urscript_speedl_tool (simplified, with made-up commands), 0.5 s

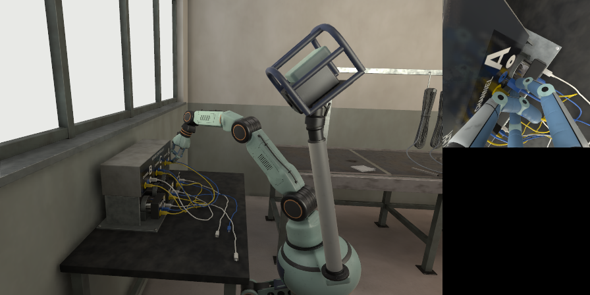R -246 423 1420, -42 91 5, 90 42 -10, 19, tips 0 28 102, 10 1 147, -14 5 149. Base. Camera 599, 1 24 97, 100 -3 0

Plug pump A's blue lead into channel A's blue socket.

speedl(in_tool([-0.001, -0.025, 0.008, -0.01, -0.01, -0.01]), a=5)
rq_move(245)
set_thumb([0.000, 0.000, 0.000])
set_index([0.000, 0.000, 0.000])
set_middle([0.000, 0.000, 0.000])
set_base([0.000, 0.000, 0.000])
